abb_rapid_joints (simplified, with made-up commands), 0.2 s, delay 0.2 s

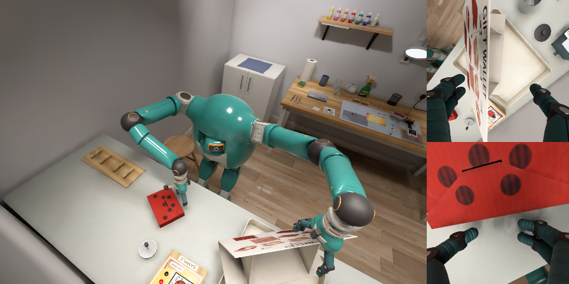R joints 114 39 -101 111 -92 61 43, 401 -10 20, 3 5 -100, -62 -79 -5, 59, tips 0 -39 137, 12 38 139, -12 38 138. L joints 139 85 -108 51 -70 108 33, 499 537 360, 0 -1 -100, 76 65 -1, 106, tips 0 62 147, 12 -61 148, -12 -62 148. Torso joints 434. Base. Camera 857 366 981, -66 -32 -68, -50 86 7
T_ROB_R: MoveAbsJ [114.3,39.3,-101.3,110.9,-91.6,60.9,43.2], v10, fine, tool0;
T_ROB_R: g_MoveTo 59.3;
T_ROB_R: Set_thumb [0.0,-38.6,137.5];
T_ROB_R: Set_index [11.5,37.8,138.6];
T_ROB_R: Set_middle [-11.5,37.7,138.2];
T_ROB_L: MoveAbsJ [138.7,84.9,-107.6,51.3,-70.4,107.9,33.0], v10, fine, tool0;
T_ROB_L: g_MoveTo 106.0;
T_ROB_L: Set_thumb [0.0,61.8,146.7];
T_ROB_L: Set_index [11.5,-61.1,147.5];
T_ROB_L: Set_middle [-11.5,-61.7,147.8];
Set_torso [433.6];
Set_base [0.0,0.0,0.0];

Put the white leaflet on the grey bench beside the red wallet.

T_ROB_R: g_MoveTo 59.5;
T_ROB_R: Set_thumb [0.0,-38.5,137.0];
T_ROB_R: Set_index [11.5,37.7,138.7];
T_ROB_R: Set_middle [-11.5,37.5,138.8];
T_ROB_L: g_MoveTo 126.1;
T_ROB_L: Set_thumb [0.0,75.6,145.1];
T_ROB_L: Set_index [11.5,-74.3,146.5];
T_ROB_L: Set_middle [-11.5,-73.1,146.6];
